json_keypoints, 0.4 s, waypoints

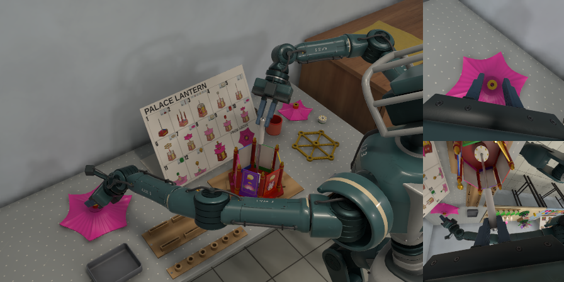R 437 71 281, -26 65 -72, -93 -37 1, 15. L 707 522 67, 62 25 -74, 37 -93 -1, 41. Base. Camera -202 918 1175, 52 -52 -68, -69 -72 2
{"right": {"points": [468.1, -6.9, 366.6, 453.3, 77.1, 280.4, 420.5, 64.3, 280.7]}, "left": {"points": [632.8, 492.1, 156.1, 718.5, 494.1, 66.8, 696.1, 550.6, 67.3]}, "base": [0.0, 0.0, 0.000]}

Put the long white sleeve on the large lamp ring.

{"right": {"points": [467.9, -7.8, 258.8, 446.3, 73.7, 172.8, 427.4, 66.3, 172.9]}, "left": {"points": [632.8, 492.0, 156.0, 718.5, 494.1, 66.8, 696.1, 550.6, 67.2]}}
